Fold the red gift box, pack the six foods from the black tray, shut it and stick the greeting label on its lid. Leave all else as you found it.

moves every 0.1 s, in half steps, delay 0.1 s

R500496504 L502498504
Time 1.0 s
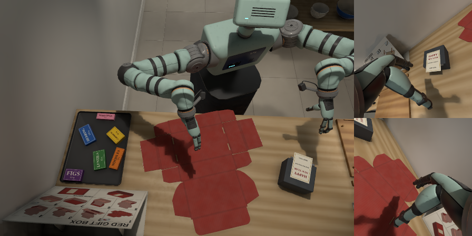C564 R505709332500600500529500404081t513490603i518589604m503589605e441690394 L622703344500600500471500596081t513510603i518411604m503410605e676682405

R500488504e500484504 L500488504e500476509
R501472506498500501500e501458513 L501470506498500501500e496434526
R500456509e502436519 L501454508e493414534
R500452509e502428519 L501452506e489422529
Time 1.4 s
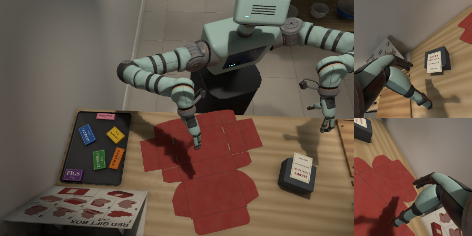C564 R505704332500600500529500404081t513490603i518589604m503589605e441683397 L622698344500600500471500596081t513510603i518411604m503410605e675670411

R502460504e504424518 L502460504e489434520
R502478499e504428518 L502478499e491450515
R501494497e502460510 L503496497e494474507
Re503490501 L504504498
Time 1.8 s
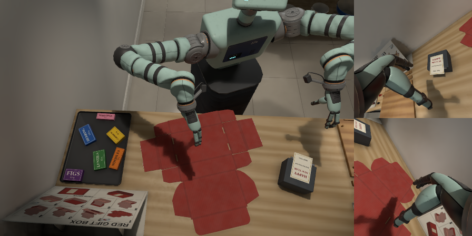C564 R505698332500600500529500404081t513490603i518589604m503589605e441669400 L622692344500600500471500596081t513510603i518411604m503410605e673658414

L502502499500500500500
R501496502500500500500
L500494504500500500500
B499499498
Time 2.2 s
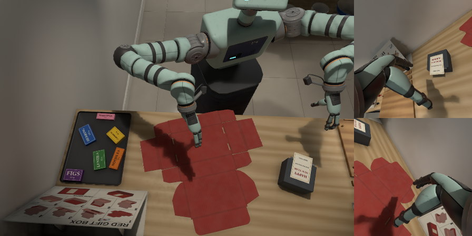C564 R505699332500600500529500404081t513490603i518589604m503589605e441670400 L622693343500600500471500596081t513510603i518411604m503410605e673658414

R501494506 B495493489
B488485473
B481477458
B476470446
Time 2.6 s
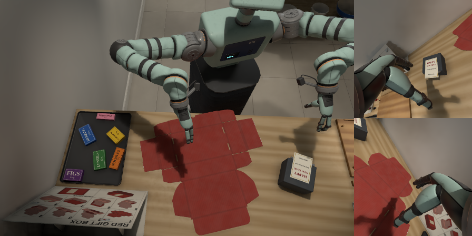C564 R495699337499600500523500403081t513490603i518589604m503589605e435670406 L612694342499600500477500597081t513510603i518411604m503410605e667658411

B472465438
B470464434
B471465436
L510498502 B474469442
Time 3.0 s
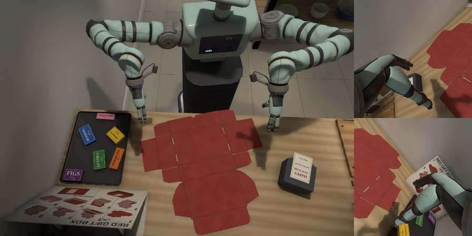C564 R447699364500600500502500400081t513490603i518589604m503589605e404670447 L562692344501600500498500600081t513510603i518411604m503410605e632658398

B479474452
B486482467
B493491484
hold
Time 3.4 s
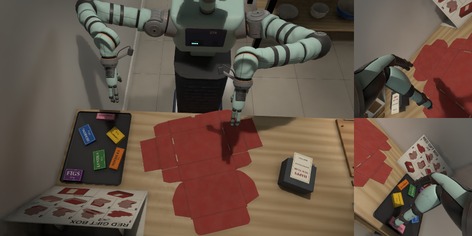C564 R428699381500600500492500400081t513490603i518589604m503589605e395669466 L541692349501600500508500600081t513510603i518411604m503410605e616658395

hold
hold
hold
hold
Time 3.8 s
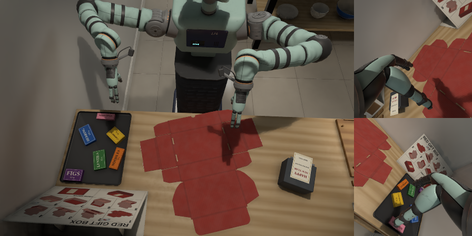C564 R429699380500600500491500400081t513490603i518589604m503589605e394669467 L542693347500600500509500600081t513510603i518411604m503410605e615658395

hold
hold
hold
hold
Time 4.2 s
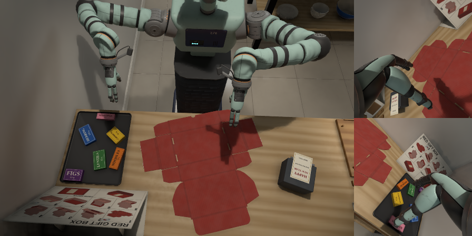C564 R428699380500600500491500400081t513490603i518589604m503589605e394670467 L542693348500600500509500600081t513510603i518411604m503410605e615658395

hold
R496496502499502498500
R482494495496506495500
R463492481491514491500e491528495
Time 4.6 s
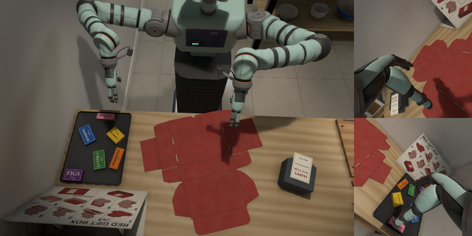C564 R428699380501600499490500400081t513490603i518589604m503589605e394670467 L542693348500600500509500600081t513510603i518411604m503410605e615658395

R441494467488522483500e487550486
R424504453488528477500e485574476
R415524442489534474500e488592459
R420548429493536470500e498602442
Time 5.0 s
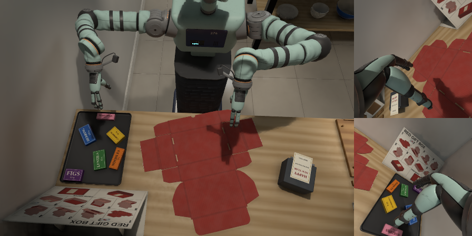C564 R414699370515598490472495404081t513490603i518589604m503590605e391681464 L542693348500600500509500600081t513510603i518411604m503410605e615658395

R439576413499536468500e512608420
R474602398507532471500e532606391
R520618384515526476500e556598372
R571622376522518481500e579578359
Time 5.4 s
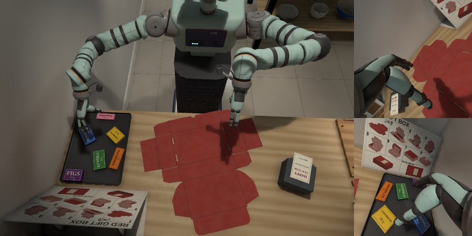C564 R404718350536593488449508414081t513490603i518589604m503590605e394704447 L541693348500600500509500600081t513510603i518411604m503410605e615658395

R619612379525508493500e603554357
R653590392527502506500e620528363
R672562410523496516500e630504376
R673538431518492525500e634488394
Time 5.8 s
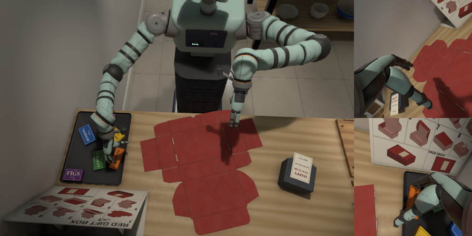C564 R431742324539592506446528421081t513490603i518589604m503590605e415716416 L542693348500600500508500600081t513510603i518411604m503410605e615658395

R661516449513492529500
R638500466509492529500
R609490479504492529500
R579486491502494523500
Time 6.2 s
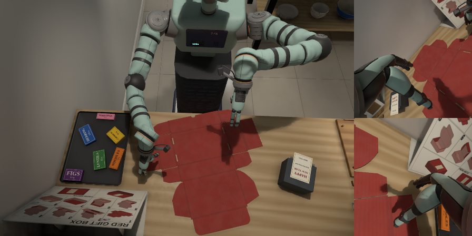C564 R465746314515597518446523419081t513490603i518589604m503590605e448710396 L542693348500600500509500600081t513510603i518411604m503410605e615658395

R547488497499496513500
R518492501
hold
hold
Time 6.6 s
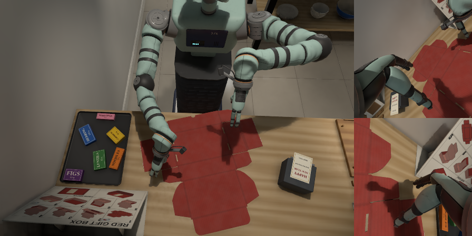C564 R471744313509598518446520419081t513490603i518589604m503590605e454708394 L542693348500600500509500600081t513510603i518411604m503410605e615658395

hold
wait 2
R501496506
R500494509
hold
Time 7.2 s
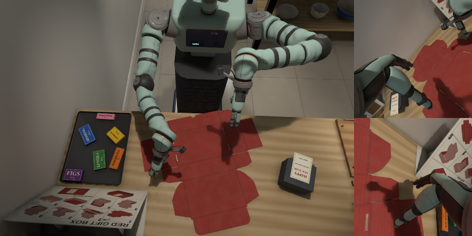C564 R471744313509598518446520418081t513490603i518589604m503590605e453708394 L542693348500600500509500600081t513510603i518411604m503410605e615658395

hold
R500496504
hold
hold
L499498503500502500500
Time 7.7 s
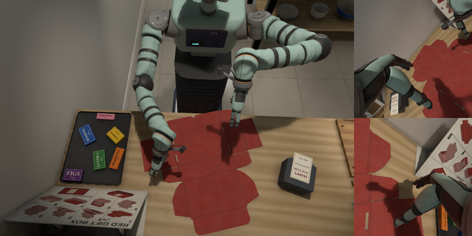C564 R471744313509598518446520418081t513490603i518589604m503590605e453708394 L542693348500600500509500600081t513510603i518411604m503410605e615658395

L495506502501510497500
L491516500501520493500e496536482
L488526497500532491500e497560473
L486538493500544491500e499574474
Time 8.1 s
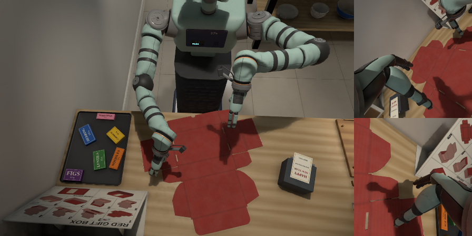C564 R471744313509598518446520418081t513490603i518589604m503590605e453708394 L540697348505600501524498597081t513510603i518411604m503410605e615665392

L489546490499550492500e503588477
L498552486497554493500e504608480
L511556480493554494500e508624490
L528564474489550494500e510638502
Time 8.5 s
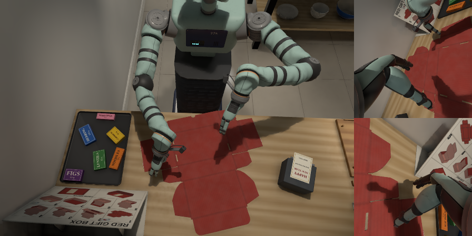C564 R471744313509598518446520418081t513490603i518589604m503590605e453708394 L539707344510599497556497583081t513510603i518411604m503410605e615680389

L547570468487546495500e512642517
L566576466485538496500e515636533
L582582468484528494500e514628546
L594584475485520491500e513614553
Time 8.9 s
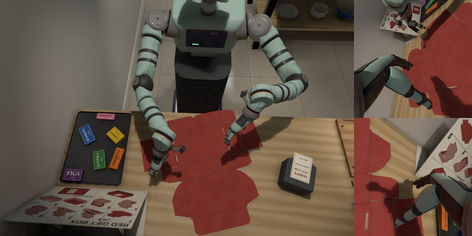C564 R471744313509598518446520418081t513490603i518589604m503590605e453708394 L551723336510598483579502561081t513510603i518411604m503410605e619710393

L596582485488514488500e511598559
L591574492490510487500e509576555
L578560498492506488500e506556548
L554542504496502491500e501538532
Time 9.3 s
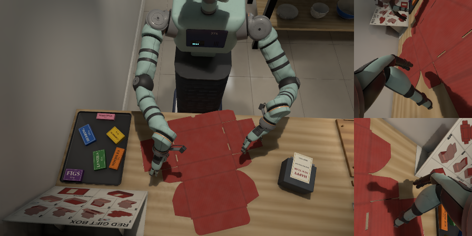C564 R471744313509598518446520418081t513490603i518589604m503590605e453708394 L572741333514596474586501552081t513510603i518411604m503410605e623732405

L528520503498500495500e500518515
Le499506503
L499496503
hold
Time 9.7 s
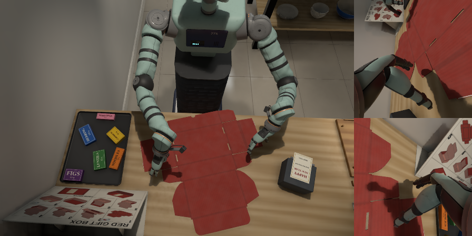C564 R471744313509598518446520418081t513490603i518589604m503590605e453708394 L578746333517595473586499551081t513510603i518411604m503410605e623737411

hold
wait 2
L497494503
hold
L497494503
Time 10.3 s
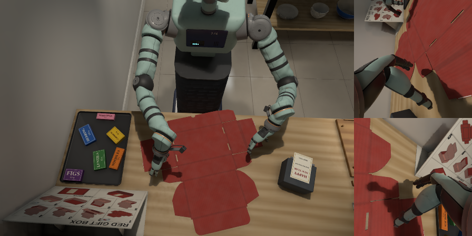C564 R471744313509598518446520418081t513490603i518589604m503590605e453708394 L578745333517595473586499551081t513510603i518411604m503410605e624737410

hold
hold
R498508505t500502501i500498501m500498500 L500508504t500498501i500502501m500502500
R499518507t500507501i500493501m500492500 L500518504t500493501i500507501m500508500
